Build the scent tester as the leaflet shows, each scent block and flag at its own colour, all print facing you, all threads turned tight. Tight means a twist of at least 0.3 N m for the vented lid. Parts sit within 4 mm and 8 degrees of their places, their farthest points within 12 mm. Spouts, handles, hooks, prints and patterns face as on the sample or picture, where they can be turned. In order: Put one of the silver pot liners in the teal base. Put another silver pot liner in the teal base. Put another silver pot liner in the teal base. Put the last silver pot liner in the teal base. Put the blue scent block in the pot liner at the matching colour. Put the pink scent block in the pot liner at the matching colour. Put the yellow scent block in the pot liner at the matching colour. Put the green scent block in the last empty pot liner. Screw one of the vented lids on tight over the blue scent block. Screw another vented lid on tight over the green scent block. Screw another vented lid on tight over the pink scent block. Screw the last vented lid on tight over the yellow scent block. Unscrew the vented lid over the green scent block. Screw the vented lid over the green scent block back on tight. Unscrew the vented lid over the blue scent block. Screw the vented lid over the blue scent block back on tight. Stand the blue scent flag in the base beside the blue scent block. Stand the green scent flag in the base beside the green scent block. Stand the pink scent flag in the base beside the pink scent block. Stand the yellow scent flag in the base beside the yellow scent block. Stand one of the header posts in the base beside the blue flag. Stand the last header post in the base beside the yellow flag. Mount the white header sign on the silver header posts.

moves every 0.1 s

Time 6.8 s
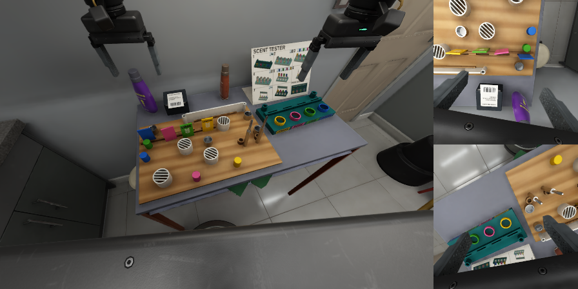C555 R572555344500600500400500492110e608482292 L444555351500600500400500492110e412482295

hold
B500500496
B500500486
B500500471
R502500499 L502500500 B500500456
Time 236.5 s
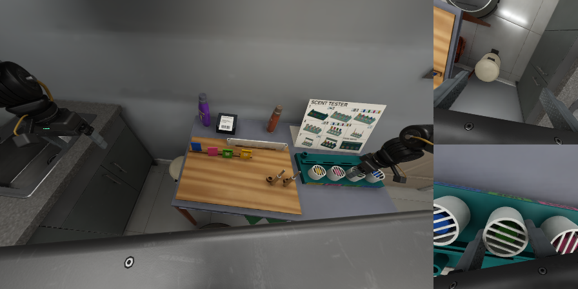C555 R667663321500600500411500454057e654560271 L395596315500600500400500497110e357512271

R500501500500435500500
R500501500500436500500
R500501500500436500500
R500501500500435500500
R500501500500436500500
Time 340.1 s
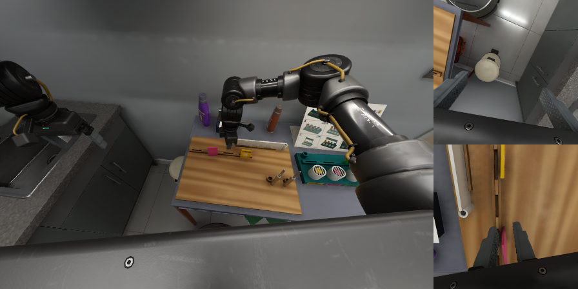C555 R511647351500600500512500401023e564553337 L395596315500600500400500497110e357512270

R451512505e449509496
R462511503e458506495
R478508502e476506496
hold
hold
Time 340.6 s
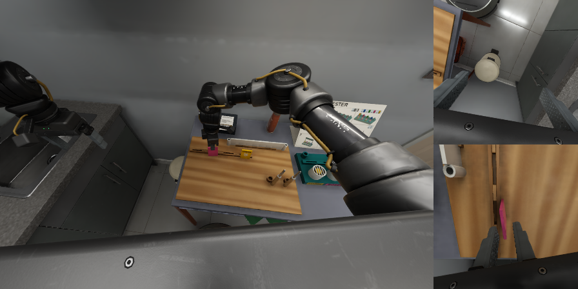C555 R495651353500600500513500401023e547557335 L395596315500600500400500497110e357512270

R502499501
hold
R499502501
R499511503
R500522505
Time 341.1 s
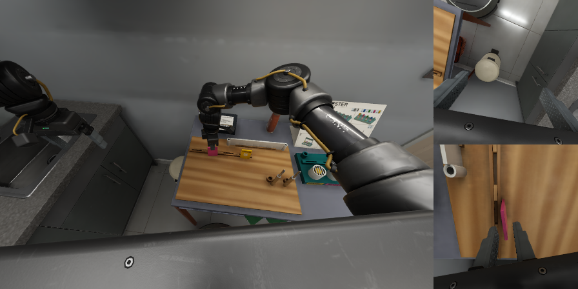C555 R494653354500600500513500401023e546558335 L395596315500600500400500497110e357512270

R501527504
R501523502
R500514500
R499505500
hold
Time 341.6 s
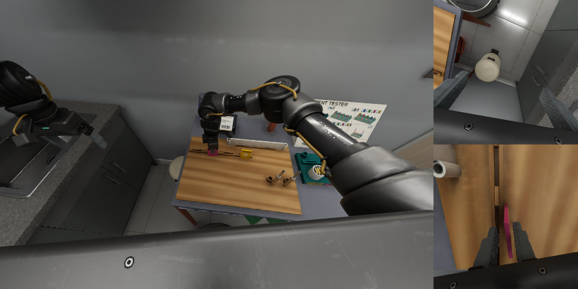C555 R494662355500600500513500401023e544564333 L395596315500600500400500497110e357512270

R501500499500500500477
hold
hold
R500500500
hold
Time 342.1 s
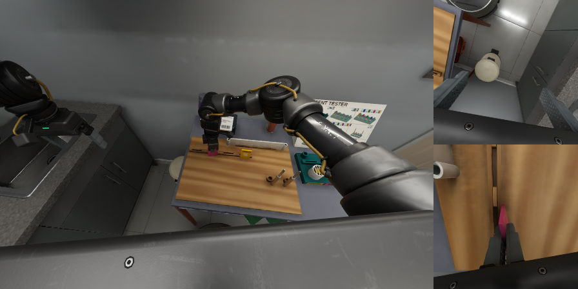C555 R495662354500600500513500401004e544564334 L395596315500600500400500497110e357512271

hold
hold
hold
R500492502501500500500
R500483502
R500475502
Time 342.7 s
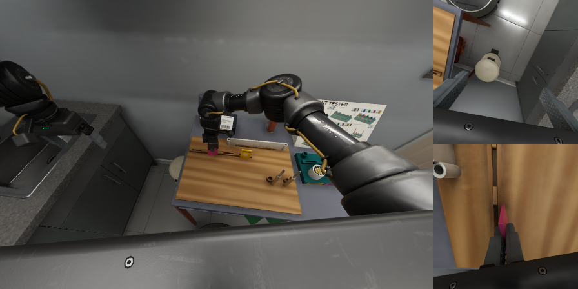C555 R495659354500600499513499401004e545563334 L395596315500600500400500497110e357512270

R503472501501498500500
R513467499500492500500
R525464498500484500500e529468507
R538465497500476500500e540465505
R547468495499471500500
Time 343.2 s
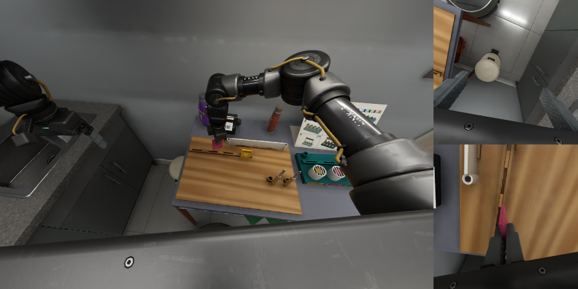C555 R503643354500600501532501405004e557549336 L395596315500600500400500497110e357512270

R553473495499467499500
R556479494500466499500
R556484494500466500500
R558487494499465500500
R558490493499465500500e551482486
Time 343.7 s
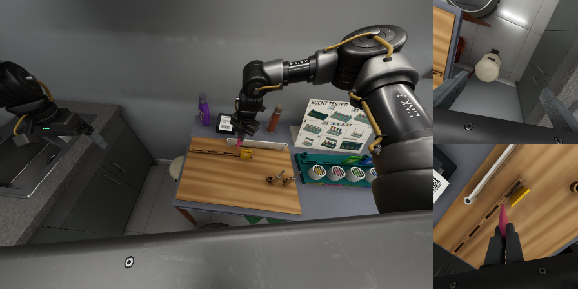C555 R531633351500600500580501440004e584537334 L395596315500600500400500497110e357512270

R559493493500465499500
R559496493500465500500
R560498493500465500500
R560501493500466500500
R559502493500466499500e543495475
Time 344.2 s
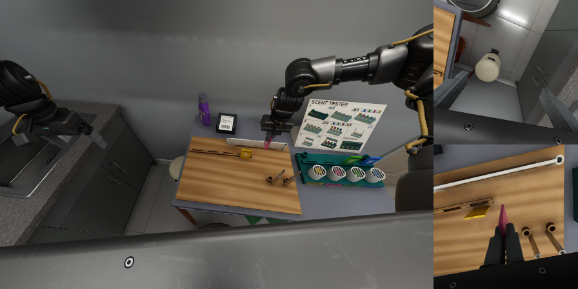C555 R561630348499600500600501497004e610532324 L395596315500600500400500497110e357512270

R558504493500466499500e542499473
R558504494500466500500e543507470
R558506493500467500500e542511468
R558506493500468500500e537510468
R558507493500468499500e535513467
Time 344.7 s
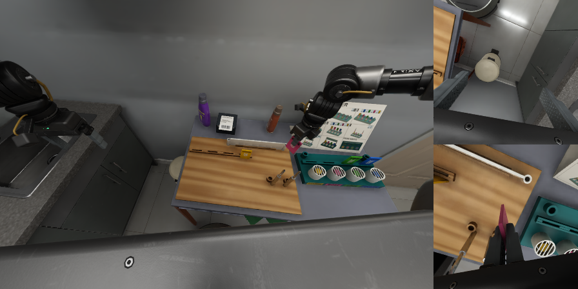C555 R591633344499600500585501552004e631535308 L395596315500600500400500497110e357512270

R559508494500468499500
R558509494501468500500
R558510494501468500500e525514468
R557511493500469499500
R558513493500470499500
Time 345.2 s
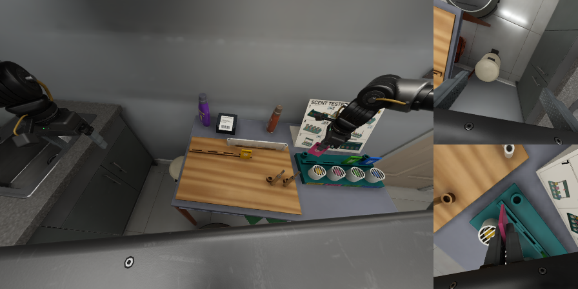C555 R621638341500600500545500589004e645542292 L395596315500600500400500497110e357512270

R557514495500471500500e514512478
R553514495500474500500
R542513496500480499500
R527510498501487499500
R514507498500493499500
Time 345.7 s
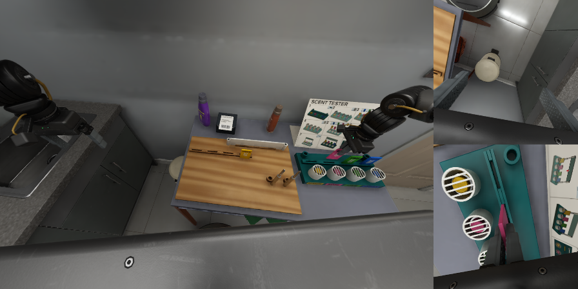C555 R644644339500600500508500600004e649546285 L395595315500600500400500497110e356511270

hold
hold
hold
hold
R500506500
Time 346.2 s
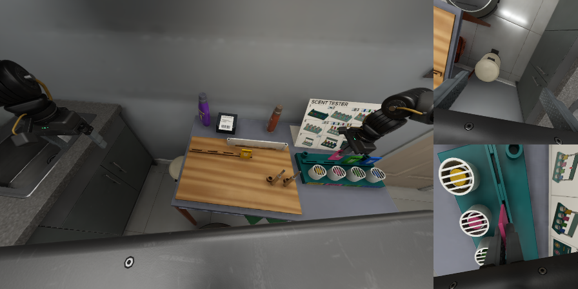C555 R645645338500600500505500600004e649546285 L395596315500600500400500497110e357511270

R500512500
R500516500
R500516501
R500515500
R500513500
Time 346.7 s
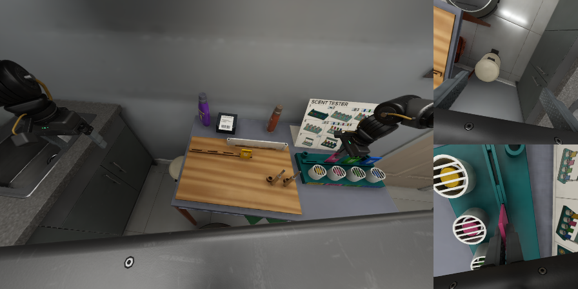C555 R645652339500600500505500600004e648549287 L395596315500600500400500497110e357511270

R500513500
R500512500
R500508500
hold
hold
